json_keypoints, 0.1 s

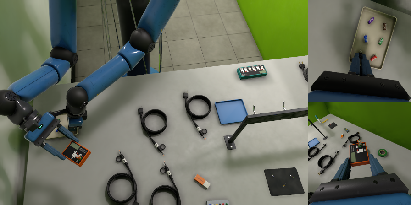R 627 -234 229, 47 66 -59, 81 -58 -1, 54. L 462 -289 27, 6 -34 -94, -99 -17 0, 9. Base. Camera 907 10 991, -48 5 -87, 9 100 1
{"right": {"points": [571.2, -312.9, 299.8, 596.9, -211.9, 229.5, 657.5, -255.1, 229.0]}, "left": {"points": [454.6, -248.0, 140.1, 447.6, -291.1, 27.4, 476.0, -286.2, 27.4]}, "base": [0.0, 0.0, 0.000]}

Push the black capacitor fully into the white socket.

{"right": {"points": [570.8, -312.9, 300.0, 600.7, -214.8, 229.8, 653.3, -252.3, 229.5]}, "left": {"points": [454.8, -248.1, 157.7, 452.1, -290.4, 45.0, 471.9, -287.0, 45.0]}, "base": [0.1, 0.0, 0.000]}
